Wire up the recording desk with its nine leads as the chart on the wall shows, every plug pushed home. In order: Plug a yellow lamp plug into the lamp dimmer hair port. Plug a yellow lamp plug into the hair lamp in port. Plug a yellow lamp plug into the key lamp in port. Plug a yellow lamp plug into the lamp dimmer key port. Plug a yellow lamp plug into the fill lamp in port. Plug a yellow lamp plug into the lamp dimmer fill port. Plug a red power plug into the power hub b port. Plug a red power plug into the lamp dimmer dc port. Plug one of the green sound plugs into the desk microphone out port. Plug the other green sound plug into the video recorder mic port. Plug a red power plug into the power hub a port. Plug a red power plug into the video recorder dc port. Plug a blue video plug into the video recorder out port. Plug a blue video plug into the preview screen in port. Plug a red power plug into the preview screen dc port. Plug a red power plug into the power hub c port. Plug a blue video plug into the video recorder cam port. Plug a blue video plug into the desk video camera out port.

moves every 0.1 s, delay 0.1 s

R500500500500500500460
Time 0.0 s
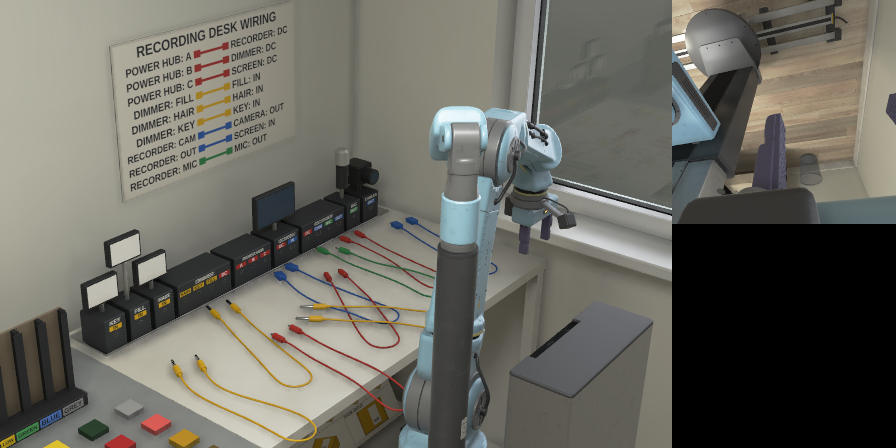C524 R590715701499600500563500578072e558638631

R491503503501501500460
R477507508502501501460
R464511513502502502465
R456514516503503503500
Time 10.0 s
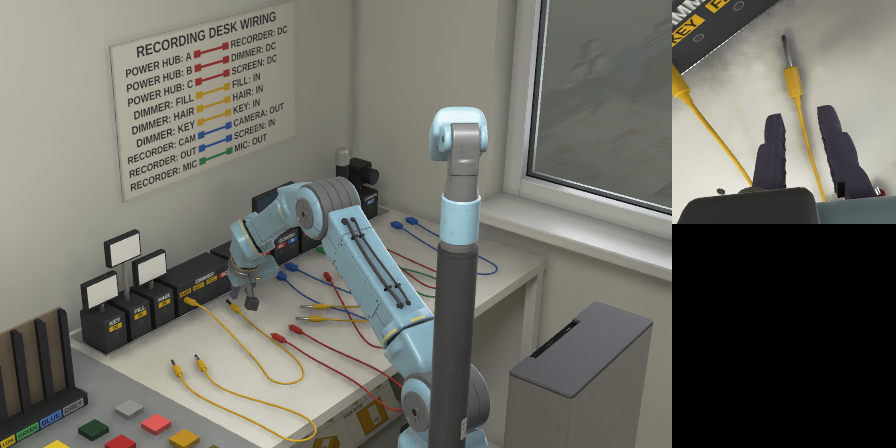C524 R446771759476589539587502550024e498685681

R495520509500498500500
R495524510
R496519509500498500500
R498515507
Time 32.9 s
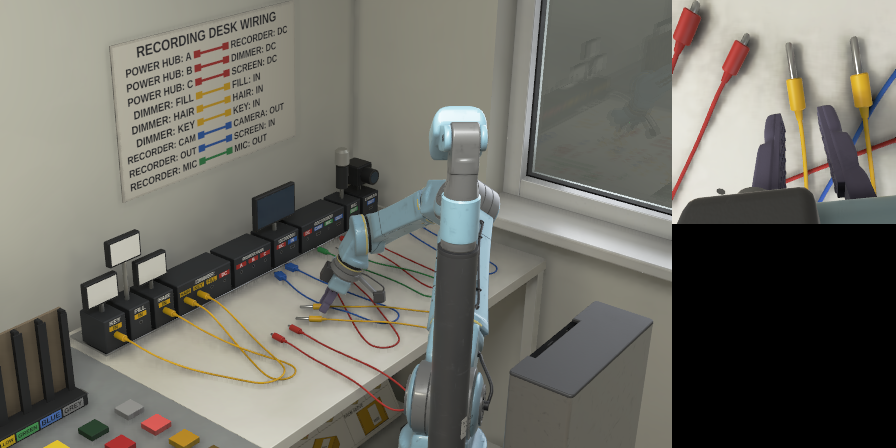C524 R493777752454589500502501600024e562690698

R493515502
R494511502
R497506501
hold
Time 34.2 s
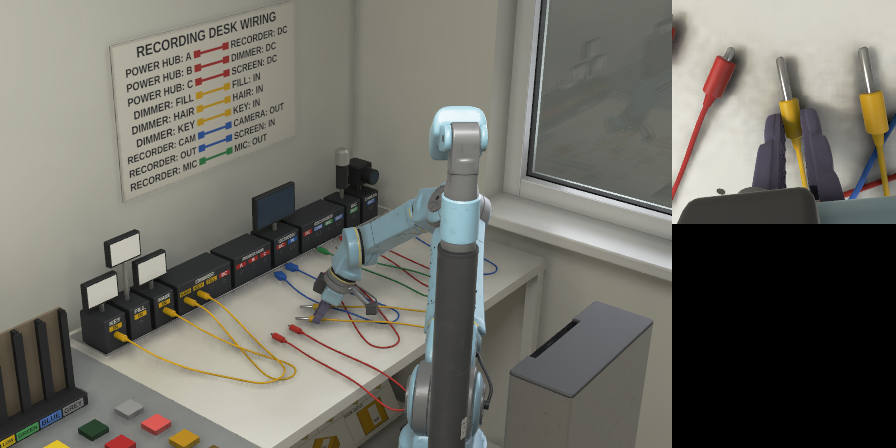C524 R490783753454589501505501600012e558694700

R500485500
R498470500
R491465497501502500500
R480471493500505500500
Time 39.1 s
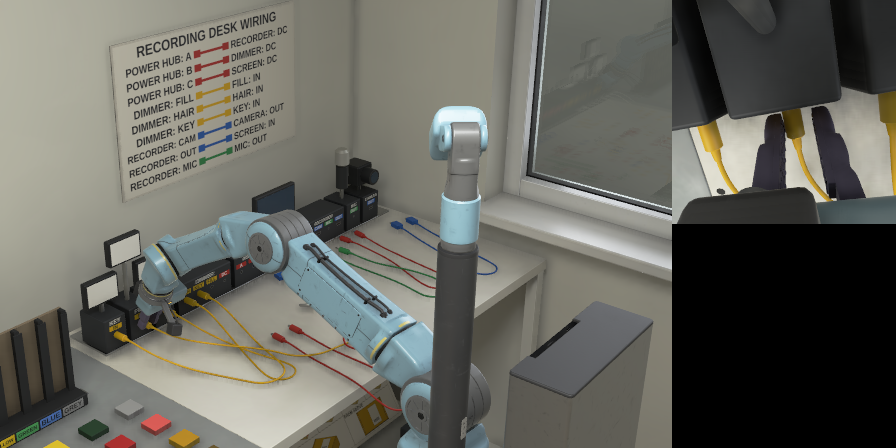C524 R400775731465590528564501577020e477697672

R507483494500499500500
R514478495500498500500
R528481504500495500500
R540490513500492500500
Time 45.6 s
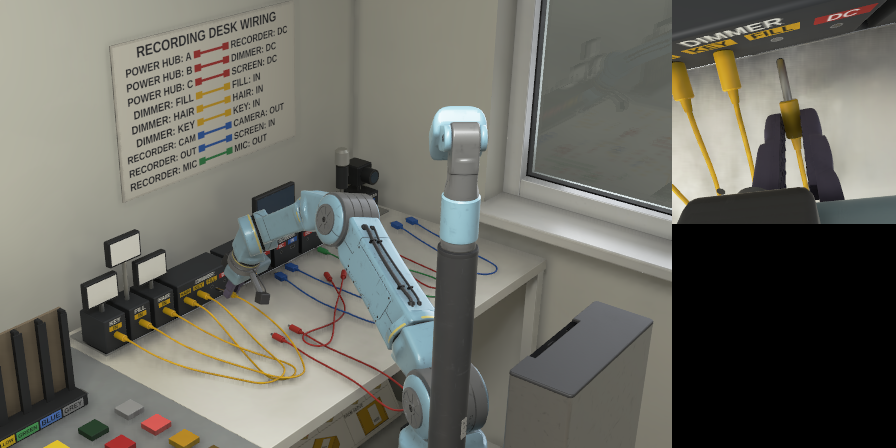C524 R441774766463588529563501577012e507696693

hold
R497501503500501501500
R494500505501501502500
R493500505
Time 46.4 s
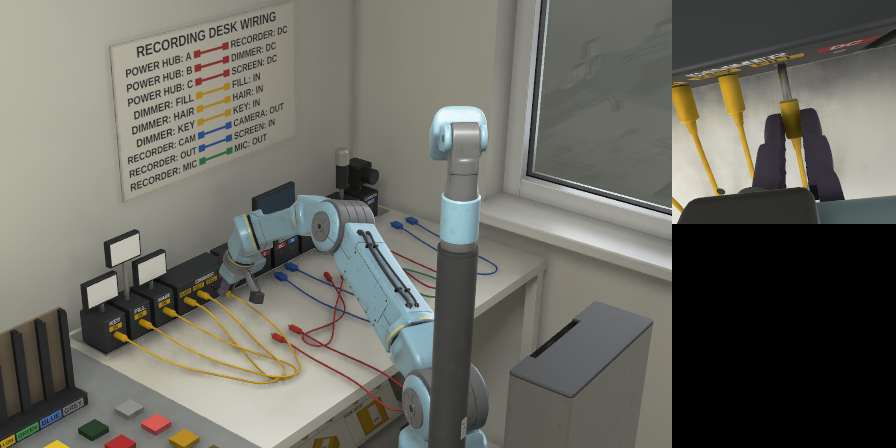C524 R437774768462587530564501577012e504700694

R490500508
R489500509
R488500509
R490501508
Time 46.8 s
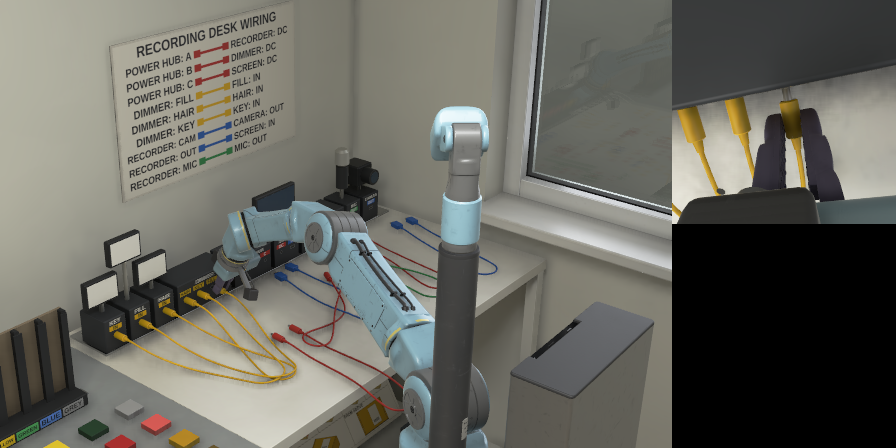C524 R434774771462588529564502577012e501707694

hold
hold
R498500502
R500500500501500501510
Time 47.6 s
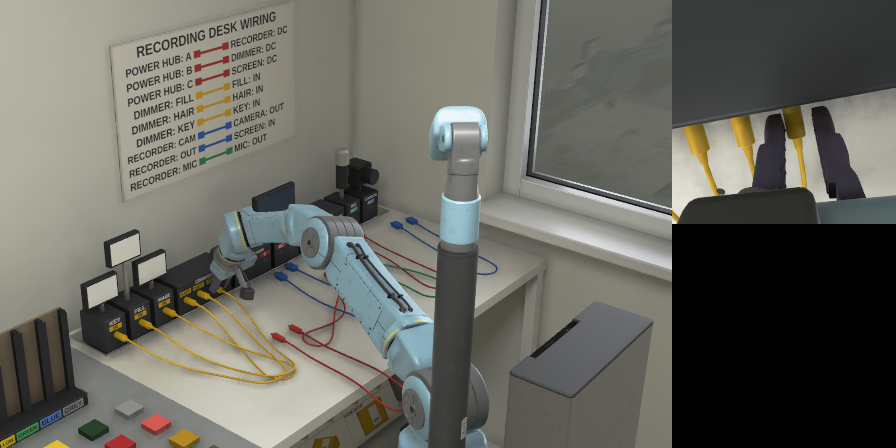C524 R432774772462587530564501577020e500708694

R501497497
R502492495500500500504
R504483490
R505480484499501499500
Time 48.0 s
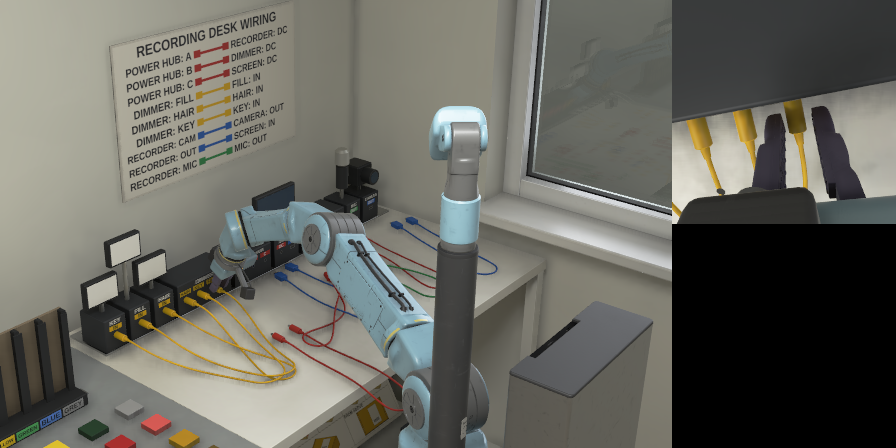C524 R433773771461587531564501577022e501706694

R500487473499502498500
R493499464498502498500
R490504465498503498500
R493502474e494485488
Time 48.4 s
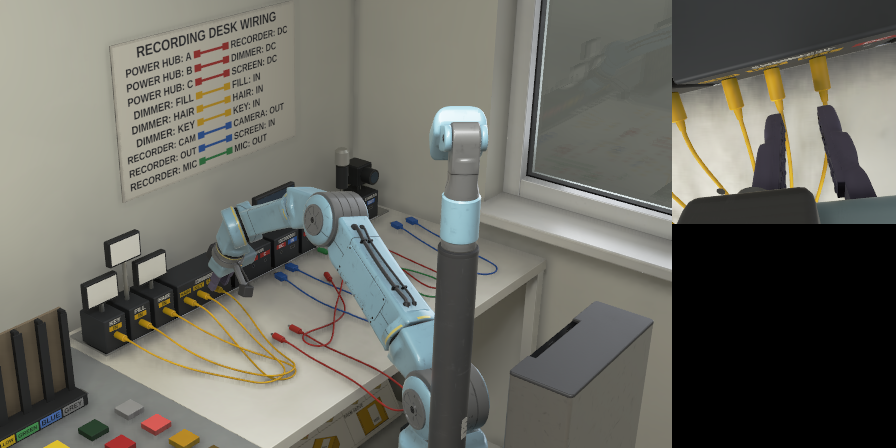C524 R433768760464588530566501575024e501692688

R496502485499501499500
hold
hold
R500500500
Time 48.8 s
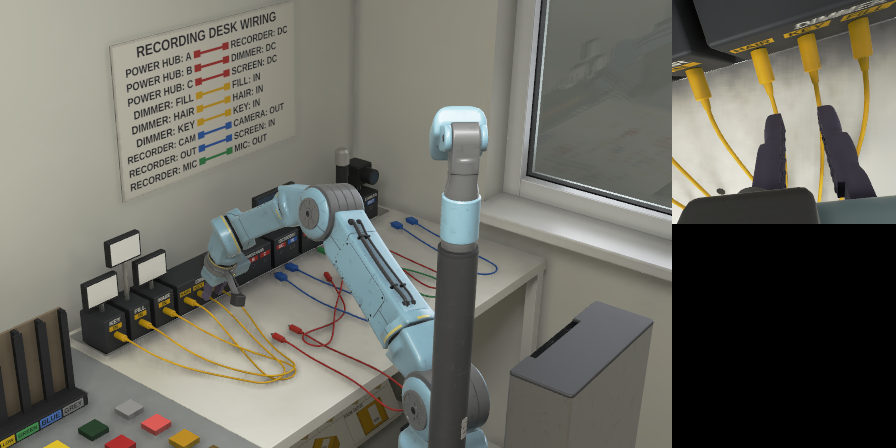C524 R431769753466589530568501574024e499688685

hold
B500496500
B500489500
B500480500
B500473500
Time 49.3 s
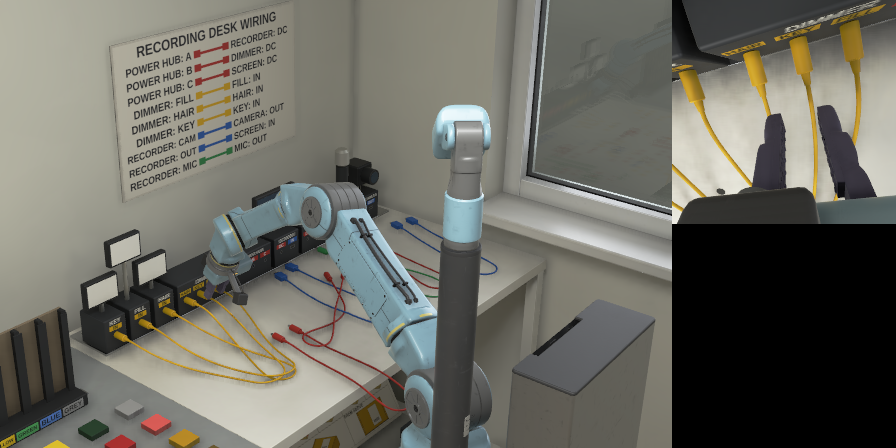C524 R433769755466589530568501574024e501688686

B499465500
B499459500
B500453501
B500446501
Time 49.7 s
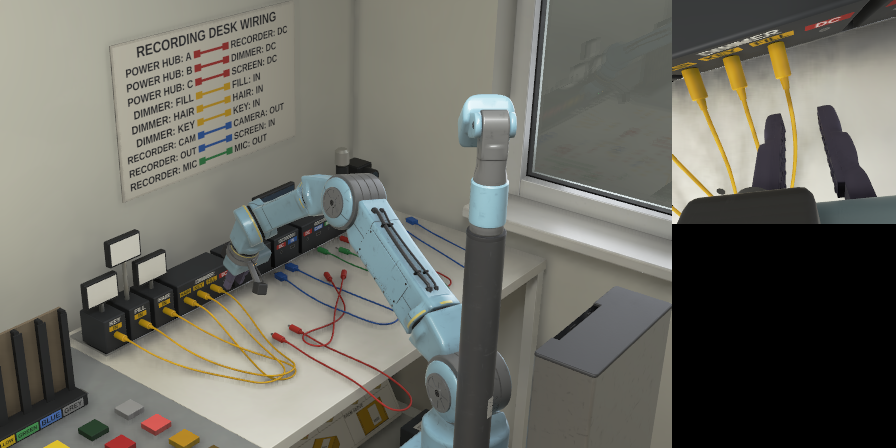C524 R443769767466589530568501574024e510688697

B499441500
B499438500
B499435500
B499433500
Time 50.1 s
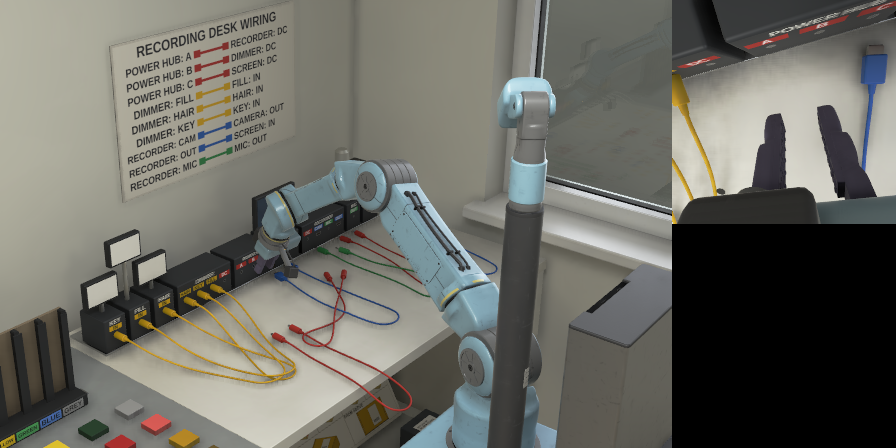C524 R459769787466589530567501574024e525688717

B500431500
B499431501
B499432501
B499434500
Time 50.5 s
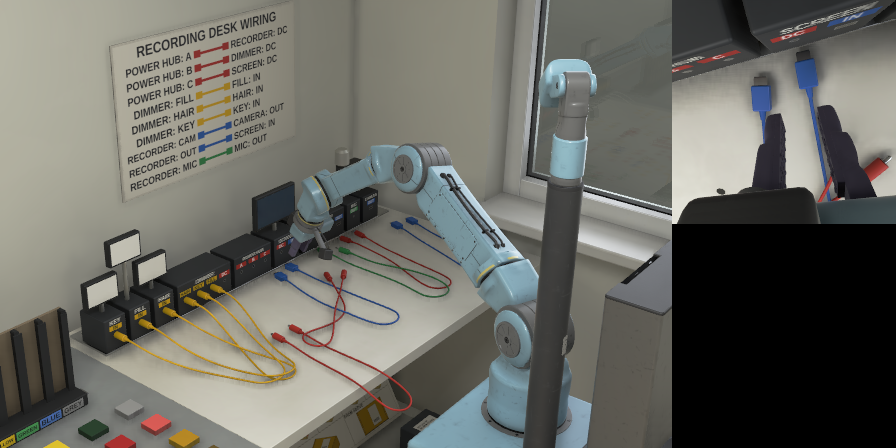C524 R478769810466589529567501574024e544688740

B499436500
B500440500
B499444501
B499448501
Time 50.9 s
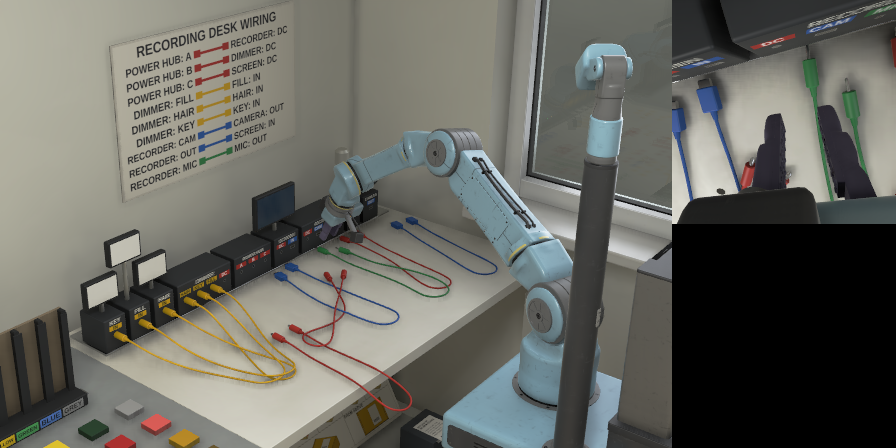C524 R495769832466589529567501574024e561688761

B499454500
B499461500
B500469500
B500475500
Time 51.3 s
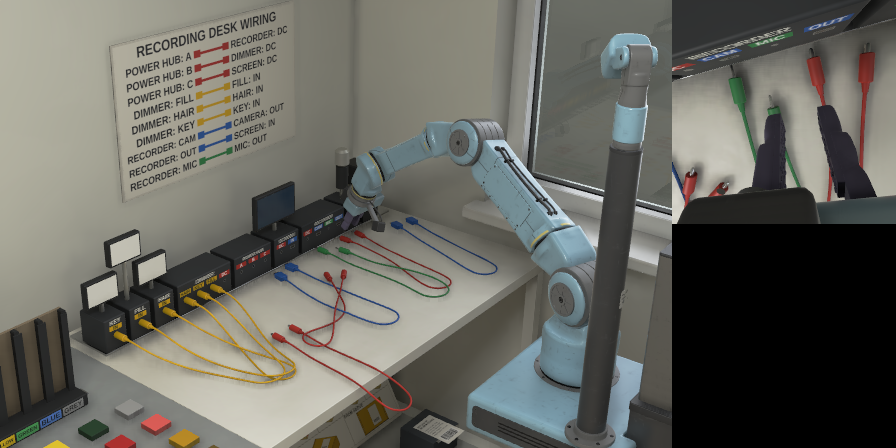C524 R507769846466589529567501574024e574688777

B500483500
B500491500
hold
hold
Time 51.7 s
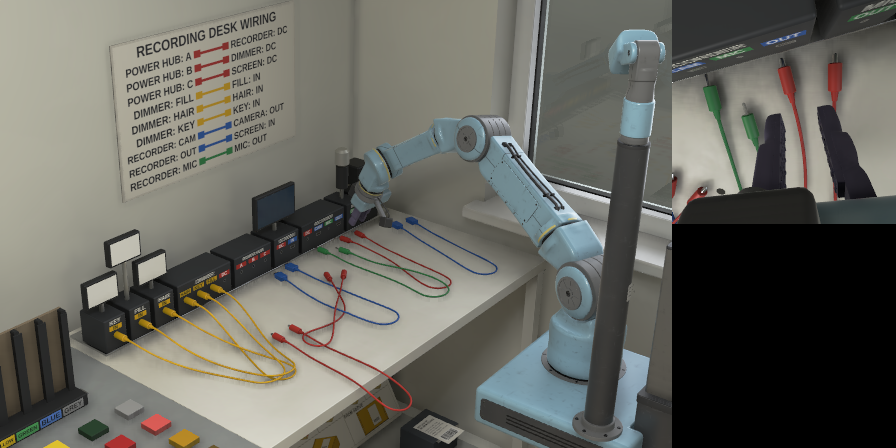C524 R511769851466589529567501574024e579688783

hold
R500500500
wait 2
R495512503500498500500
R491524506500496500500
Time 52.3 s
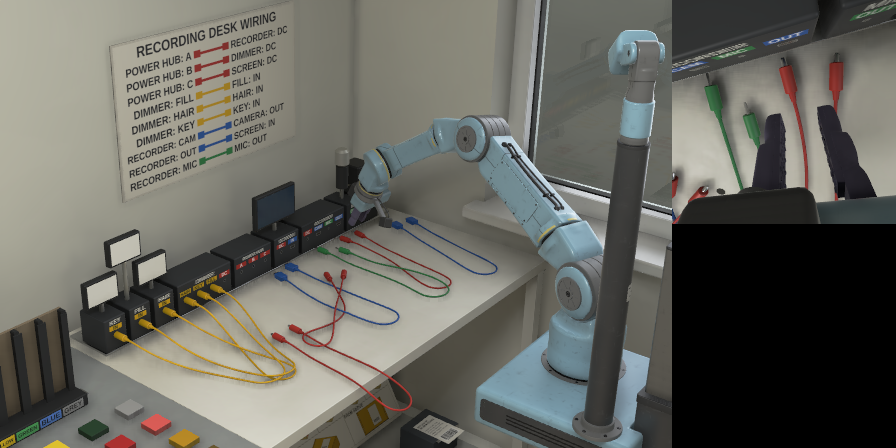C524 R510769851466589529567501574024e579688783

R490530507500495500500
R492525506500496500500
R493519506500498500500
R495514505
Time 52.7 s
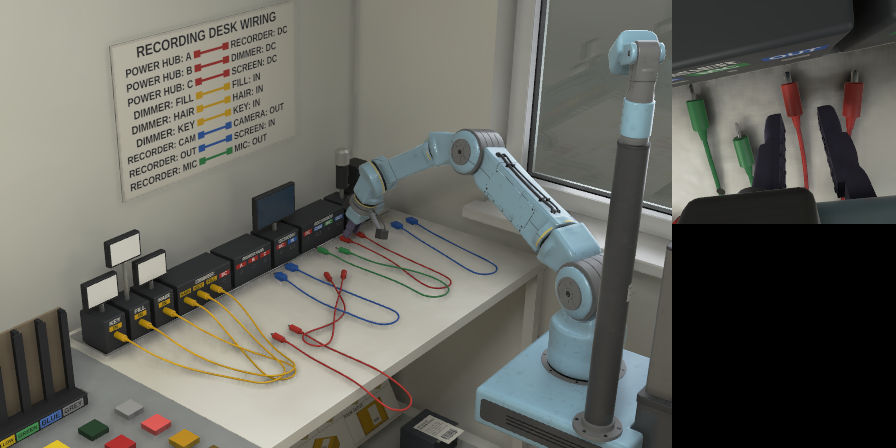C524 R507779854464589527562501578024e576699787

R498507503
hold
hold
R500500499500499500476
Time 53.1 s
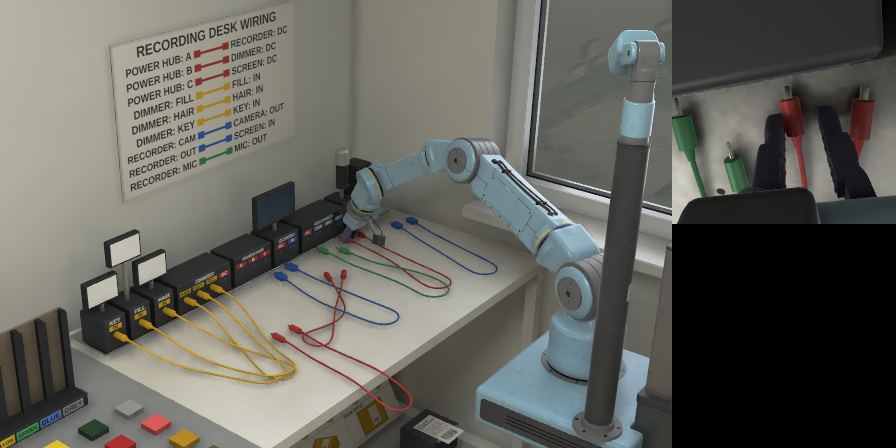C524 R505783855464589527562501578024e575703789

hold
hold
hold
hold
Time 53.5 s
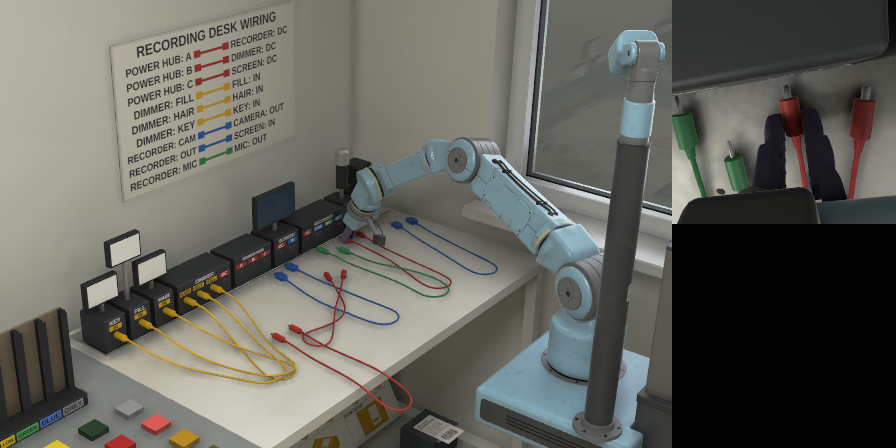C524 R505783855464589527561501579013e575703789

hold
hold
hold
R502485498
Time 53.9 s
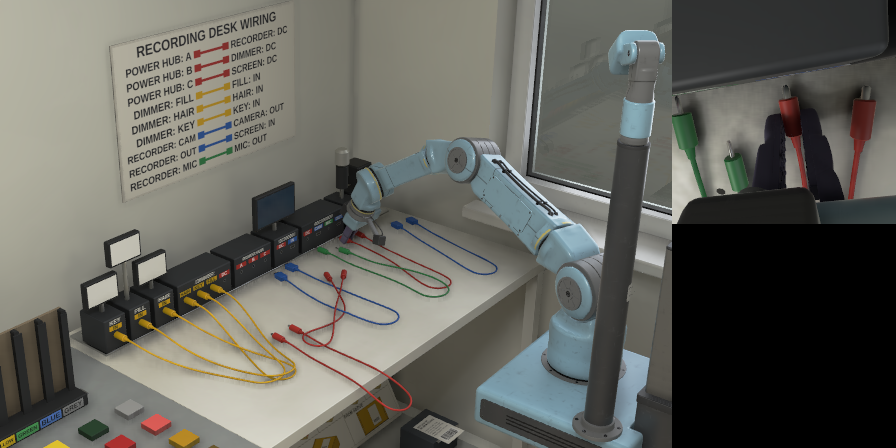C524 R505783855464589527561501579012e575703789

R504471495
R500465488
R491471480500501500500
R478483469
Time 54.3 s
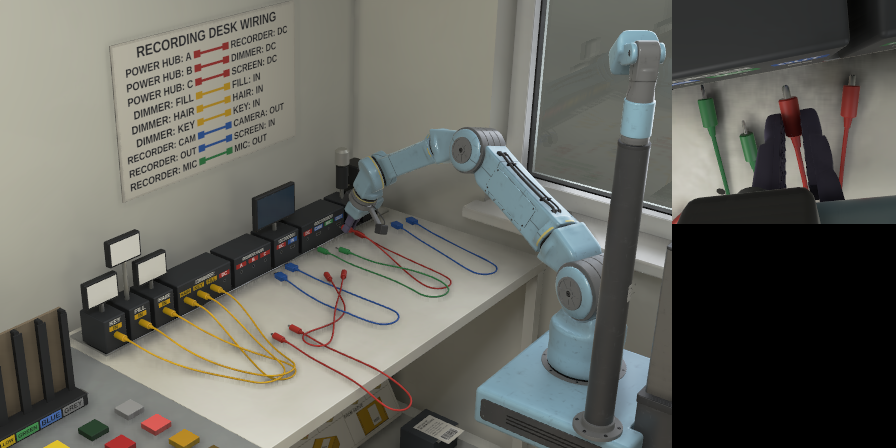C524 R506773852464589527562501579012e577695786

R469494460
R465500457
R464500455
R464500456
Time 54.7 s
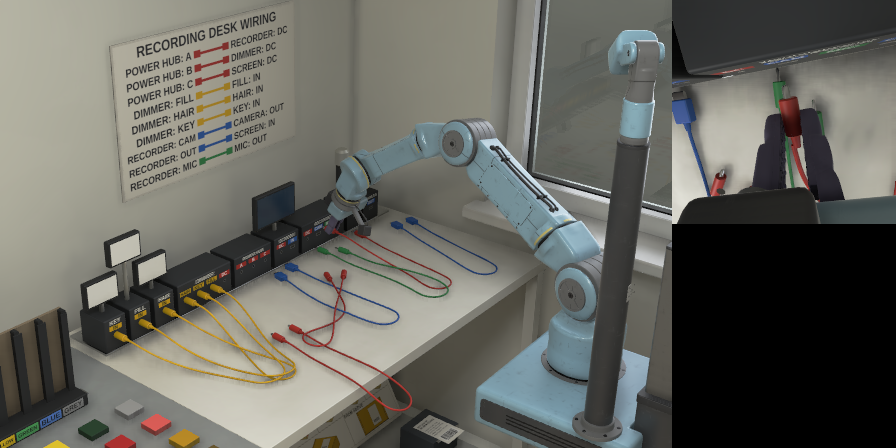C524 R494769836464589527562501578012e569688776

R463500455500501500500
R464500456
R464500456
R463500456
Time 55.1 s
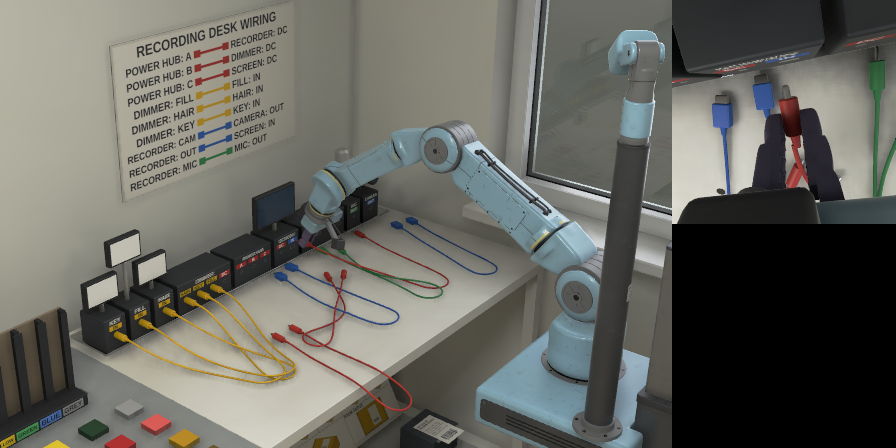C524 R479769817464589528563501578012e558686763

R465501457
R469503463
R473506471500501500500
R481513484
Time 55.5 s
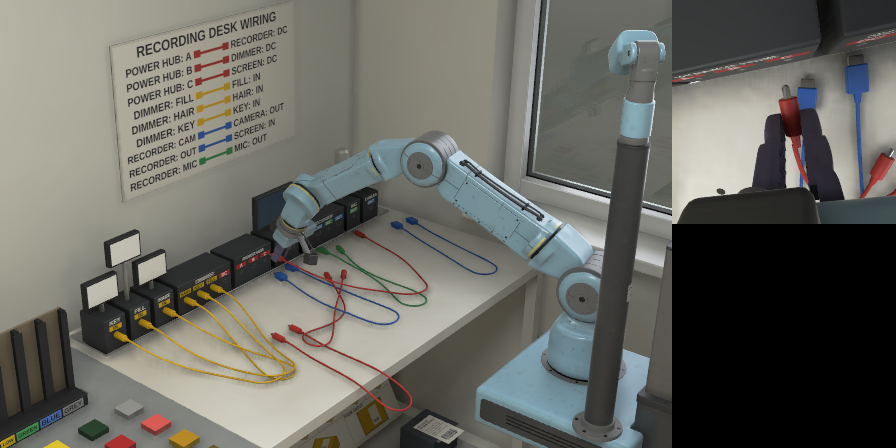C524 R464769799464589528563501578012e548689751

R488517495
R495513502
hold
hold
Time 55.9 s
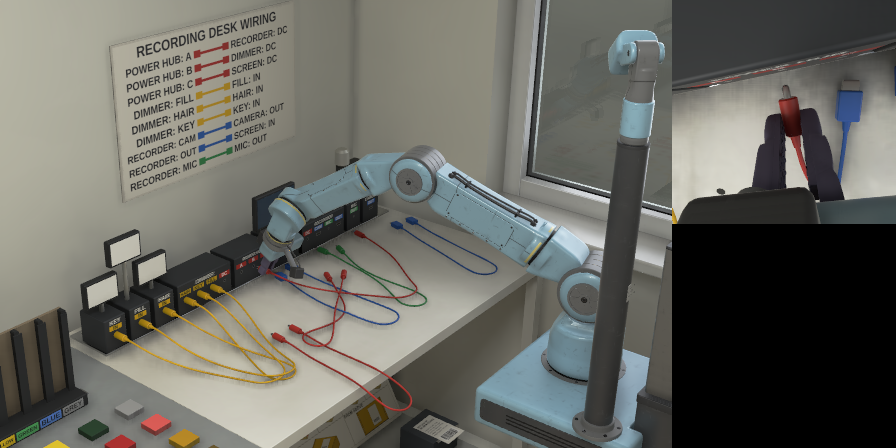C524 R459775795465589528564501577012e543695748

hold
R498500502
R495499505
R494500505
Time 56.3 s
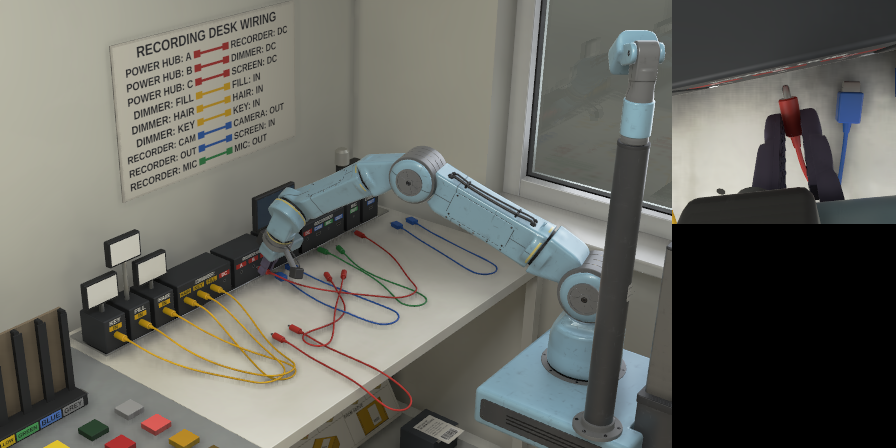C524 R458775795465589528564501577012e543696748

R495500505
R495500504
R494500505
R493500506500500500500
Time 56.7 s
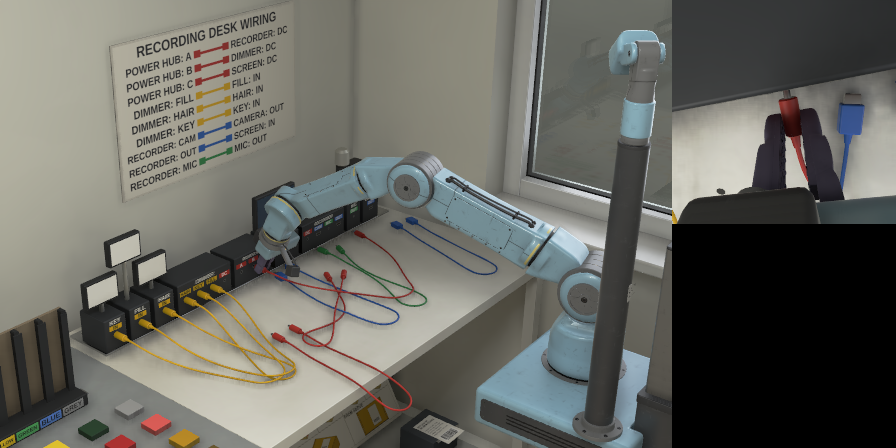C524 R456775797465589528564501577012e542699750

R493500507
R493501506
hold
hold
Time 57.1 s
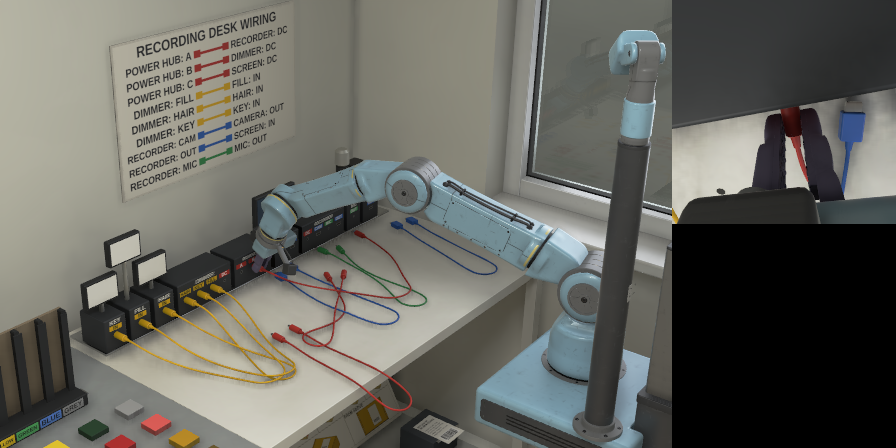C524 R455775798466590527564501577012e541702750

R498500502
R500500501501500501510
R501500500501500501508
hold
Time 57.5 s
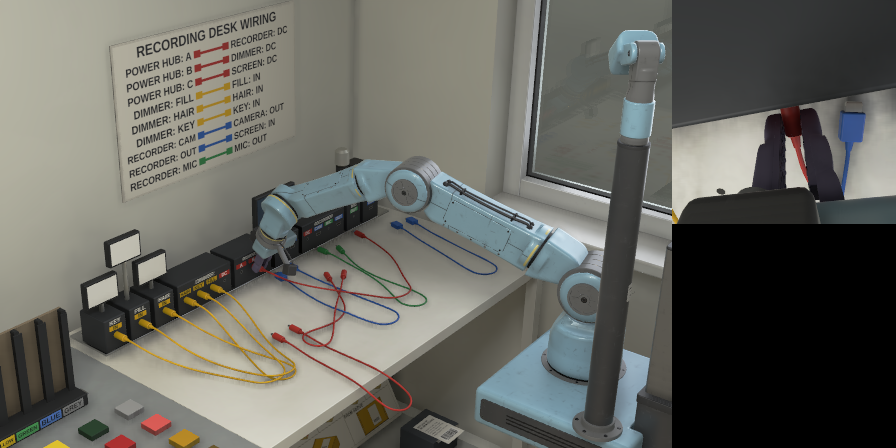C524 R455775798465590527564501577014e541701750

hold
hold
R501497499
R502492496500500500504
R507483496
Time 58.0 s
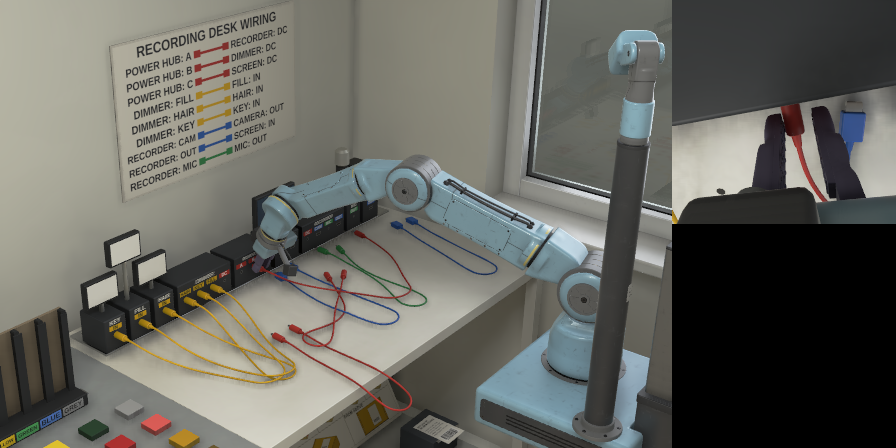C524 R455775798465589528564501577020e541700750

R514477499500501500500
R525482514500502500500
R533492530500504500500
R538498539500504500500
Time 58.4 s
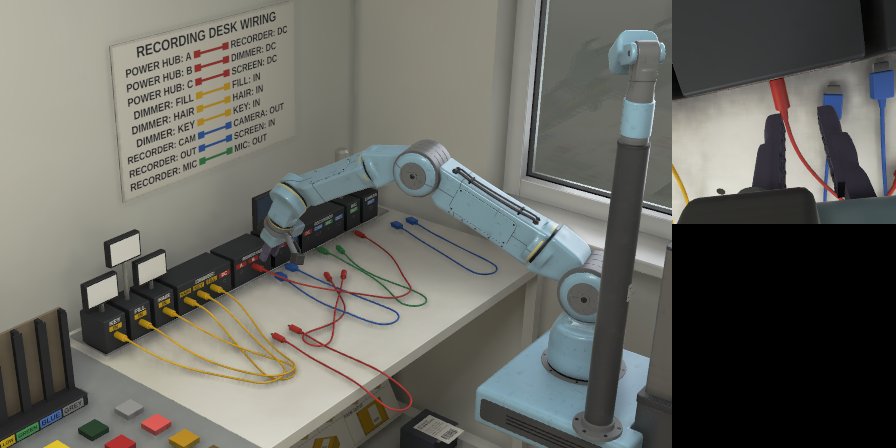C524 R461767799465589529565501576024e546691750

R538499538501504501500
R538499538501504501500
R538500539501505500500
R538500539500505500500
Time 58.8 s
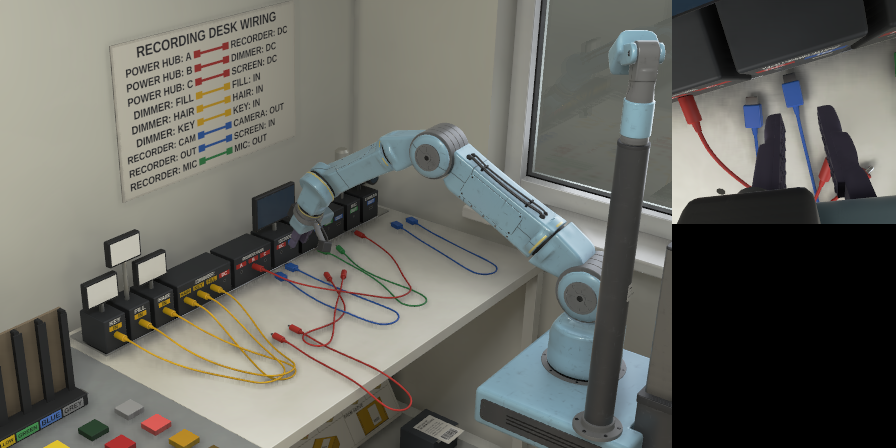C524 R477766816466588532570501572024e555685758

R538500538500504501500
R539499539501504501500
R539500539501504500500
R537500538501504501500
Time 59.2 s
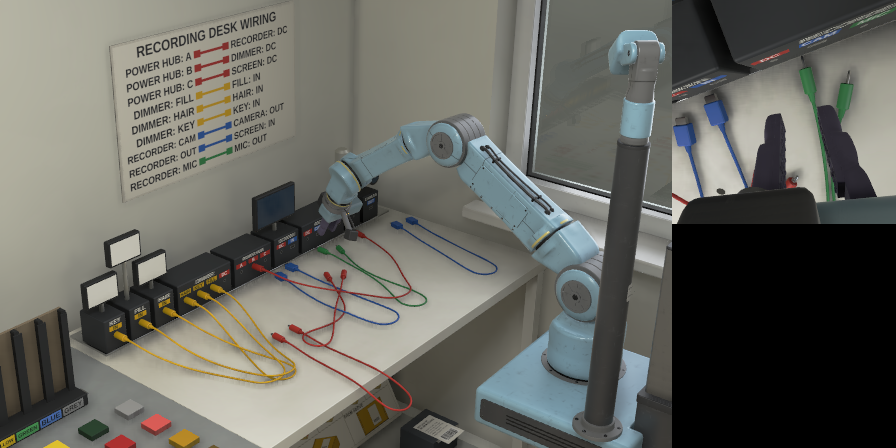C524 R494766833467588535574501567024e564683768

R538501538501505501500e525502523
R536504535501505500500
R531508532500504500500
R524512525500503501500
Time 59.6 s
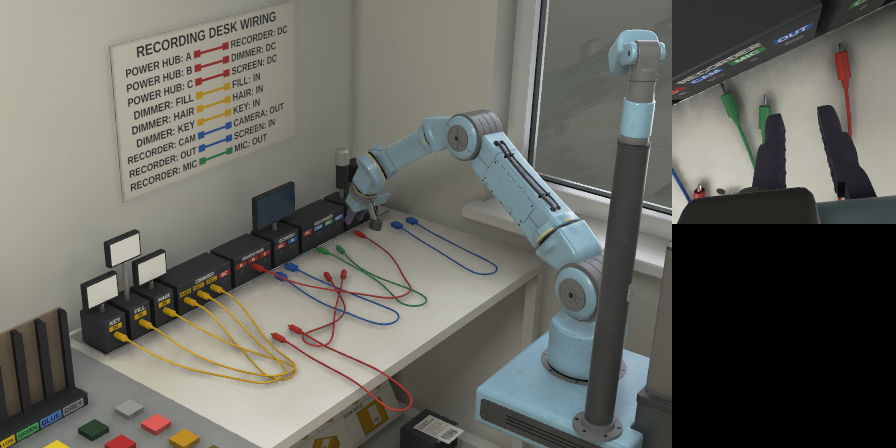C524 R510767850469587538579501562024e574684777

R518513517
R509508508
R502502503
hold
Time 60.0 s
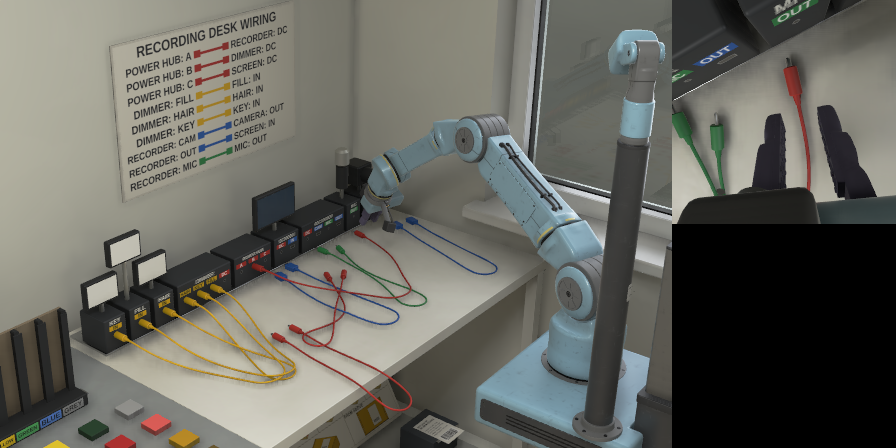C524 R518771858469587539580502559024e579688783

hold
R497510504500499500500
R494520509500497500500
R493525510500496500500
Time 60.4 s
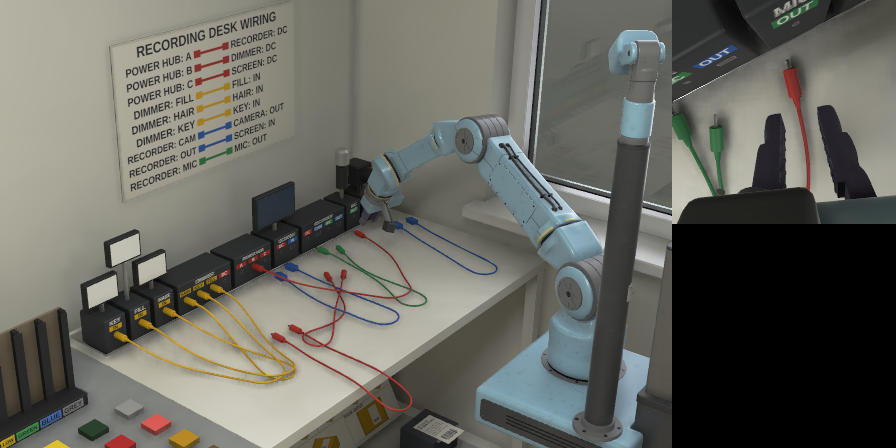C524 R517772858469587539580502560024e578689783

R494519508501497500500
R496514507
R497511506
R499507504
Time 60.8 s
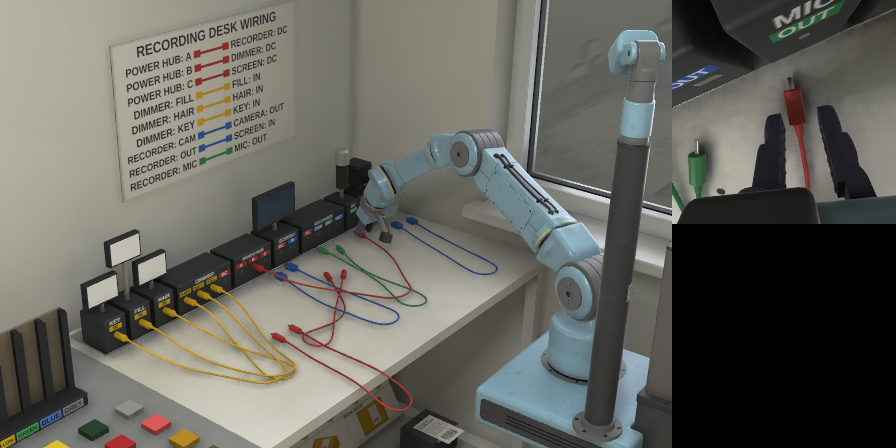C524 R514781862468587538577501563024e577699788

hold
hold
R500499499500500500476
hold
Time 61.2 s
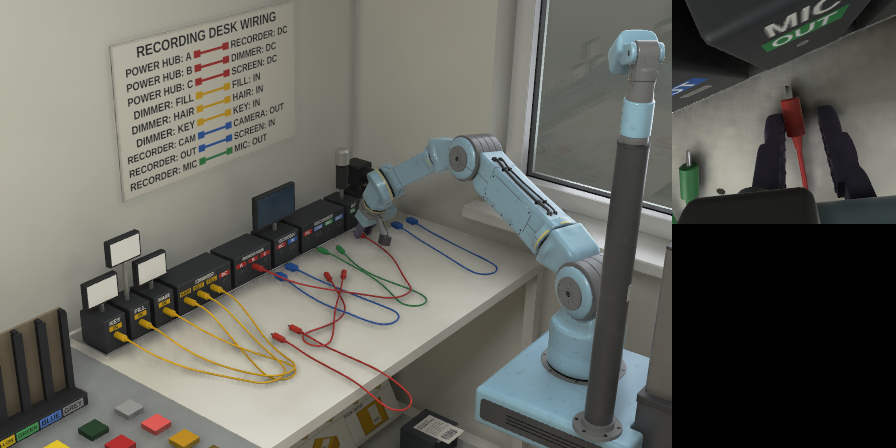C524 R514783863468587538578501563024e576701788

R500500500
hold
hold
hold
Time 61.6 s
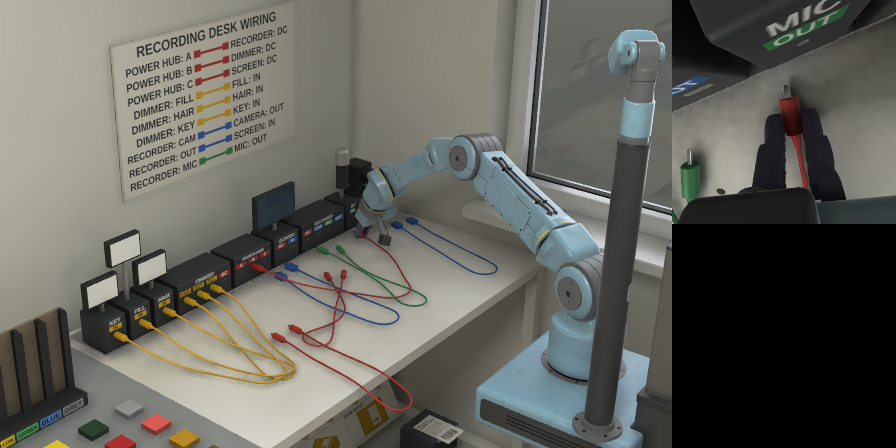C524 R514783863468587538577501563013e576701788

hold
hold
R501486500
R500471498
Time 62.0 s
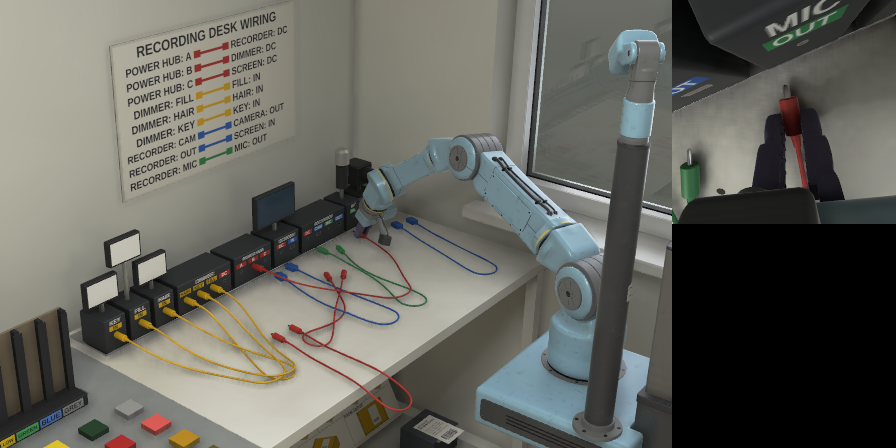C524 R514783863468587538577501563012e576701788

R495464491500499500500
R487472482
R477483471500498500500
R469493461500497500500
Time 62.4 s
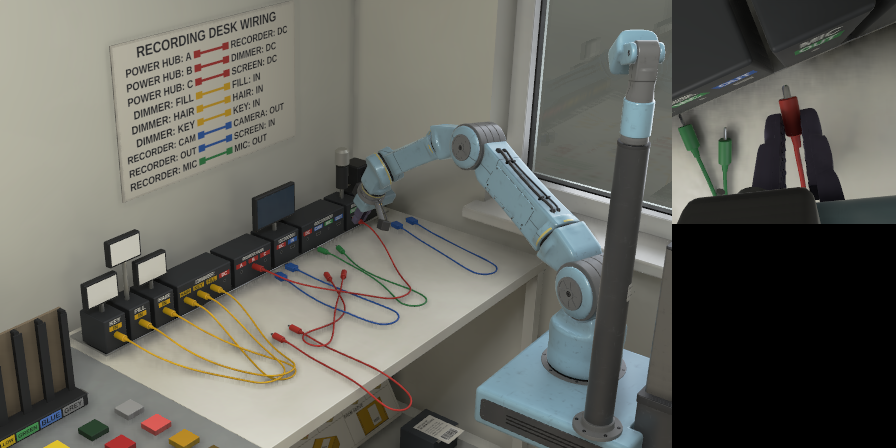C524 R512770859467587538577501564012e577692784

R464500457500497500500
R464500456500497500500
R464500456500497500500
R464500456500497500500
